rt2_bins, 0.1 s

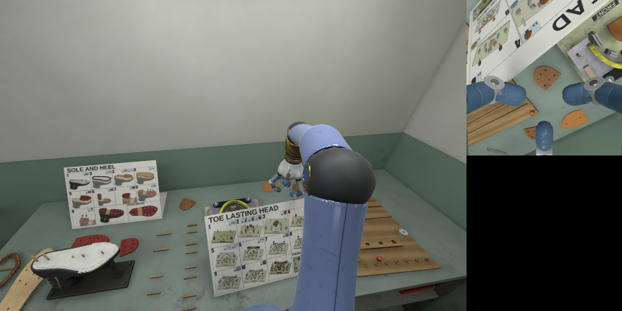R 518 -153 285, 0 1 -100, 91 41 1, 39, tips 0 -28 132, 24 14 132, -24 14 132. Base. Camera 27 137 807, 82 -14 -56, -16 -99 0

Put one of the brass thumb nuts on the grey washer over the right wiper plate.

0 117 113 132 129 128 136 184 128 128 128 128 128 128 128 128 128 128 128 128
